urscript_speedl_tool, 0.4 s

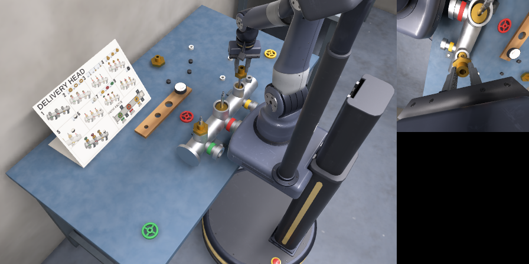R 181 992 1010, 0 100 -1, -100 0 -5, 27. Base. Camera 2026, 1 81 58, 100 -2 0

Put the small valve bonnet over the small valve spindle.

speedl(in_tool([0.001, -0.002, 0.043, 0.00, 0.00, 0.00]), a=5)
rq_move(254)
set_base([0.000, 0.000, 0.000])
